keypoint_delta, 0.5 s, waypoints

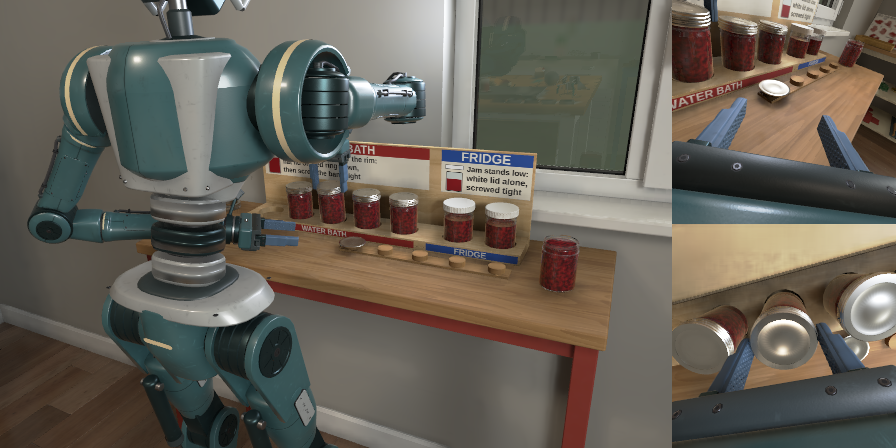R -36 408 1343, 3 100 6, 88 0 -48, 72. L -126 468 1170, 97 18 14, 14 1 -99, 82. Base. Camera 531, -2 36 93, 100 5 0

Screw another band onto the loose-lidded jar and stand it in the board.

R507507514503501479483501490 L500500500 B500500500
